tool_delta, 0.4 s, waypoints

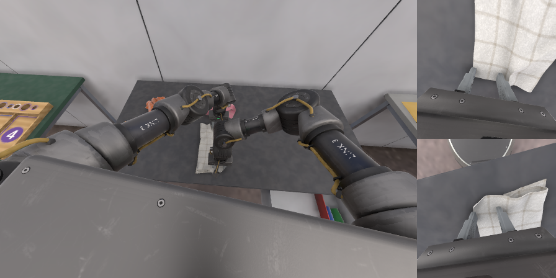R 54 710 243, 0 100 0, -100 0 7, 44. L 58 710 503, 0 100 0, -100 0 7, 46. Base. Head 12 60. Camera 1524, 0 87 50, 100 0 0

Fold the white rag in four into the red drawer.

R500500501499500500497 L500500502500501500493 B500500500
